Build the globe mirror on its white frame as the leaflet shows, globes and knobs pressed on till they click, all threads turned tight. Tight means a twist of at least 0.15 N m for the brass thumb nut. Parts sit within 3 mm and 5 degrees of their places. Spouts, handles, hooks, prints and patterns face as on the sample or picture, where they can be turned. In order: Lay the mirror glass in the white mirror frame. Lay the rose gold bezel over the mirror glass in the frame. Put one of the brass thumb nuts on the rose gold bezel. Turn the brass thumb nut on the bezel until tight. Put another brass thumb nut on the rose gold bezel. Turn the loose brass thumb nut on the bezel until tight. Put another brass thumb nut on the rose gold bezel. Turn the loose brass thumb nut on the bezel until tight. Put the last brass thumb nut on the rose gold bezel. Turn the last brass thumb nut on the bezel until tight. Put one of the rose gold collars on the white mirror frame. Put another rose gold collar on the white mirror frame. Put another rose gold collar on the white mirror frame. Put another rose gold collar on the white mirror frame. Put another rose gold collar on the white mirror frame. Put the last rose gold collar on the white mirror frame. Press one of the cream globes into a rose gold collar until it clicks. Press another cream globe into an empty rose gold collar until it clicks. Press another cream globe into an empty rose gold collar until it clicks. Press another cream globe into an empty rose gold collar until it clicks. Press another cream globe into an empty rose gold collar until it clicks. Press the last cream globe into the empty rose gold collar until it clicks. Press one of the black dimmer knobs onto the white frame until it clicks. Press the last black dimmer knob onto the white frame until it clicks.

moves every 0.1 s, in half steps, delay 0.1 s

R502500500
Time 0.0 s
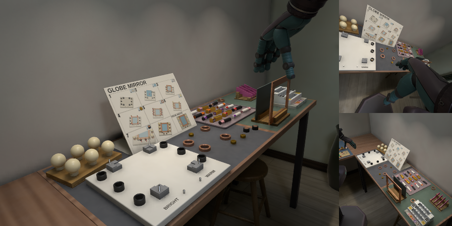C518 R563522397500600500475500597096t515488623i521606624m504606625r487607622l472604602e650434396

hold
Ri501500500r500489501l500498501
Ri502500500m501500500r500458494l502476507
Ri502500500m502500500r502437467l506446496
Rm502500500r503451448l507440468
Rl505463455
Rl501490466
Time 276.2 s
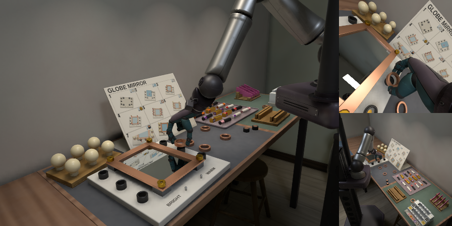C518 R507592454500600500414500551040t515518624i524573625m506573625r490543556l478541551e575465466

R504524499
R504524499
R502526499
R502526500
R502520500
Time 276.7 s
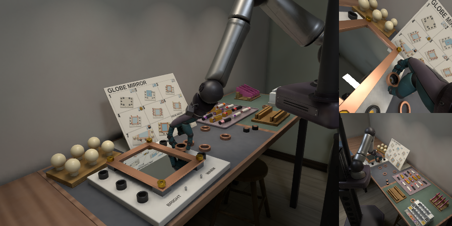C518 R508597454500600500414500552040t515518624i524573625m506573625r490543556l478541551e572469466

hold
hold
hold
R502498499t501513498i499493499m500494499
R502496499t500504500i500498500m500498500
Rt500499500i500501500m500501500
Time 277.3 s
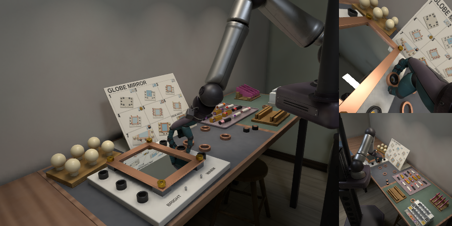C518 R508598454500600500414500552041t515518624i524573625m506574625r490543556l478541551e571470466

R504492501t500497500i500503500m500503500
R514474512500498500500t500496500i500505500m500505500
R528452528500496500500t500493500i500508500m500508500r500498504l500500503
R553444553500492500500t500496500r500499503l500499503
R575450577500490500500m500503500r500498506l501498506
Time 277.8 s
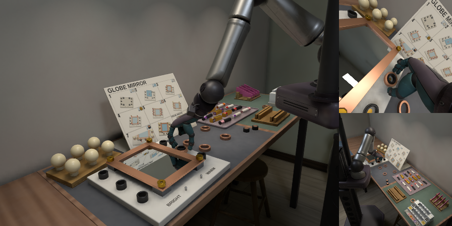C518 R510593457500600500414500550055t515511624i524581625m507581625r490542558l478541553e576464469

R590464593499486498500r500499504
R596476599497486495500r500500504l500500503
R600486602497484495500r500500502l500500502
R602490602498484493500r500500502
R602494602498484493500
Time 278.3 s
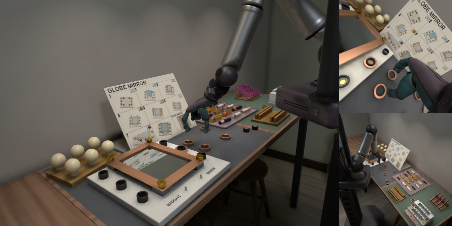C518 R530587478502600499409503540057t515511624i524583625m507582625r490541564l478539559e591454483

R602494602498486493500r500500502l501500501
R600496602498486493500r500499501
R599498604498484493500r500499501
R599498604498484493500
R602500602497484495500
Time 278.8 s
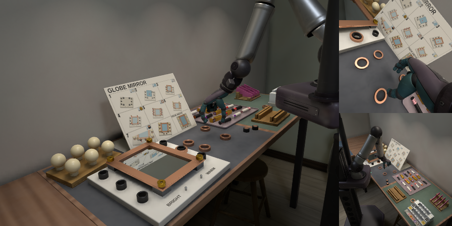C518 R551586500508600498405508530057t515511624i524583625m507582625r490540566l479539560e610452501

R602500602499486496500
R602500602499486498500
R602502602500484498500
R601502604500484500500
R603502605500484500500
